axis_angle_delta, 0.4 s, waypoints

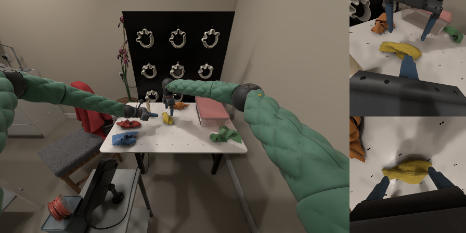R 966 78 86, 0 0 -100, -91 -42 1, 99. L 906 169 81, 41 -81 -42, -89 -45 0, 0. Base. Head 2 36. Camera 155 7 637, 80 3 -60, 4 -100 0

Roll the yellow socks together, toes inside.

right position: 0.2 1.0 -0.9; rotation: -0.23 0.67 -0.70 3.5; gripper: 6.7
left position: 0.0 0.0 0.0; gripper: 0.1
base: 0.0 0.0 0.0
head: -0.1 -0.1
